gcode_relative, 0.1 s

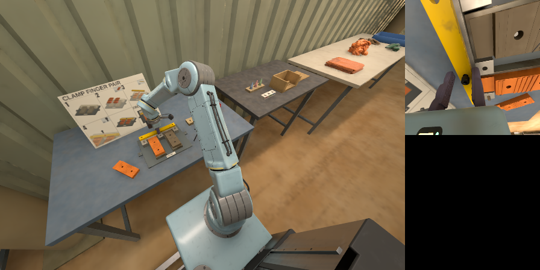R 597 66 48, -1 0 -100, -100 -1 1, 34. Base. Camera 5 142 636, 55 -36 -76, -55 -84 0

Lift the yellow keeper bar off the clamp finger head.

G91 G1 X0.0 Y0.0 Z0.0 A0.0 B0.0 C0.0 S60.9
